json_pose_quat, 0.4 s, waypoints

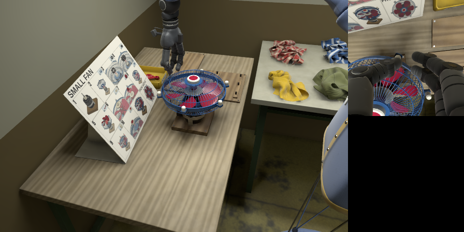R 785 -184 187, 1 2 -100, -7 -100 -2, 17, tips 0 -19 175, 15 20 178, -15 21 178. Base. Camera 316 779 782, 35 -70 -62, -91 -41 -4
{"arm": {"position": [0.785, -0.184, 0.187], "rotation": [0.009, -0.999, 0.034, -0.003], "gripper": 0.017, "thumb": [0.000, -0.019, 0.175], "index": [0.015, 0.020, 0.178], "middle": [-0.015, 0.021, 0.178]}, "base": [0.000, 0.000, 0.000]}

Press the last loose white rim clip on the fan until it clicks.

{"arm": {"position": [0.775, -0.181, 0.237], "rotation": [-0.001, -0.999, 0.035, -0.001], "gripper": 0.104, "thumb": [0.000, -0.066, 0.176], "index": [0.015, 0.061, 0.178], "middle": [-0.015, 0.061, 0.178]}}
